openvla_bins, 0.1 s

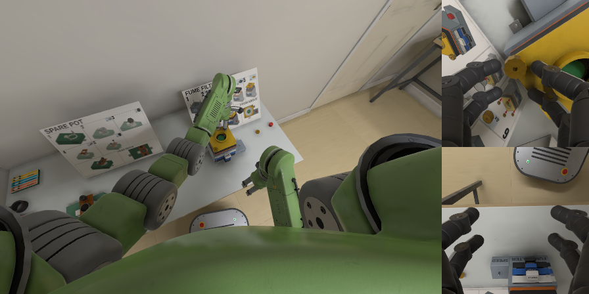R 154 154 680, 0 44 90, -91 37 -19, 79, tips 18 -48 147, 18 47 146, -18 48 147, -18 -48 147. L 10 -117 839, 0 45 89, -18 88 -44, 32, tips 18 24 146, 18 -24 147, -18 -23 146, -18 23 146. Base. Camera 856, 0 -45 -89

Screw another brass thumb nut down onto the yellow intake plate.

128 128 128 128 128 128 161 128 128 128 128 128 128 128 128 128 128 128 128 128 128 128 128 126 124 48 128 125 128 128 130 128 128 132 128 128 124 128 128 128 128
